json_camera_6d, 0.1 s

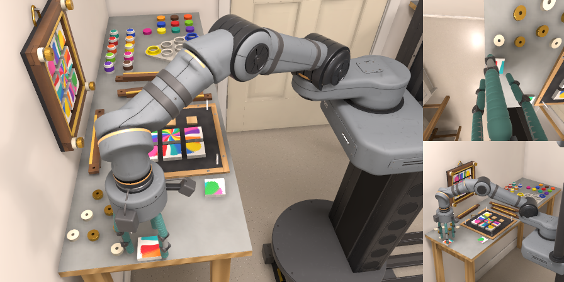R -128 206 733, 1 72 69, -79 -43 45, 67. Camera 700, 0 -72 -69
{"arm": {"position": [-0.128, 0.206, 0.733], "rotation": [-0.619, 0.547, -0.564, -0.785, -0.426, 0.449], "gripper": 0.067}}

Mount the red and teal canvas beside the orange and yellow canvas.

{"arm": {"position": [-0.128, 0.210, 0.738], "rotation": [-0.619, 0.542, -0.568, -0.785, -0.422, 0.453], "gripper": 0.067}}
